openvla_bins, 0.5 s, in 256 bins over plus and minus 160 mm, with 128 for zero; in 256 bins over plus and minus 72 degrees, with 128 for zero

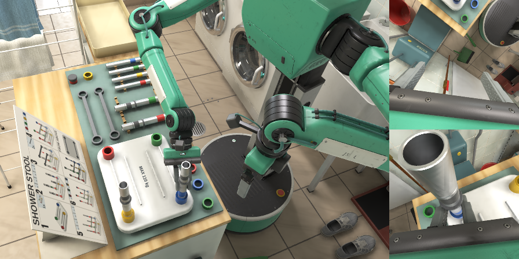R -36 177 1057, 4 99 11, -99 5 -16, 25. L 147 108 793, -9 61 79, 65 -56 51, 110. Base. Camera 1906, 8 -62 -78

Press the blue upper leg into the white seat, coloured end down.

129 121 117 128 128 128 1 127 129 128 128 128 128 255 128 128 128
